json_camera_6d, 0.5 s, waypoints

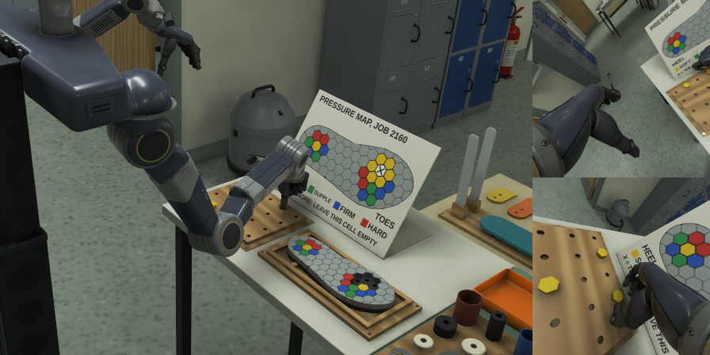R 49 67 1853, -5 87 49, 13 -48 87, 21, tips 17 22 106, 17 72 108, 6 43 74, -10 40 66, -22 40 59. L -231 -287 1850, -6 87 49, -76 28 -58, 96, tips 15 12 123, 21 -106 124, 4 -106 125, -13 -107 122, -28 -104 102. Base. Camera 1846, 6 -87 -49
{"right": {"position": [0.049, 0.067, 1.853], "rotation": [-0.990, -0.111, 0.087, 0.130, -0.481, 0.867], "gripper": 0.021, "thumb": [0.017, 0.022, 0.106], "index": [0.017, 0.072, 0.108], "middle": [0.006, 0.043, 0.074], "ring": [-0.010, 0.040, 0.066], "little": [-0.022, 0.040, 0.059]}, "left": {"position": [-0.231, -0.287, 1.850], "rotation": [0.644, 0.409, -0.647, -0.763, 0.277, -0.584], "gripper": 0.096, "thumb": [0.015, 0.012, 0.123], "index": [0.021, -0.106, 0.124], "middle": [0.004, -0.106, 0.125], "ring": [-0.013, -0.107, 0.122], "little": [-0.028, -0.104, 0.102]}, "base": [0.000, 0.000, 0.000]}

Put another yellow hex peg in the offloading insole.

{"right": {"position": [0.048, 0.075, 1.857], "rotation": [-0.988, -0.122, 0.090, 0.139, -0.481, 0.866], "gripper": 0.010, "thumb": [0.017, 0.028, 0.106], "index": [0.018, 0.061, 0.108], "middle": [0.006, 0.043, 0.073], "ring": [-0.010, 0.040, 0.066], "little": [-0.021, 0.040, 0.059]}, "left": {"position": [-0.231, -0.286, 1.850], "rotation": [0.644, 0.409, -0.647, -0.763, 0.278, -0.583], "gripper": 0.096, "thumb": [0.015, 0.012, 0.123], "index": [0.021, -0.106, 0.124], "middle": [0.004, -0.106, 0.125], "ring": [-0.013, -0.107, 0.122], "little": [-0.028, -0.104, 0.102]}, "base": [0.000, 0.000, 0.000]}
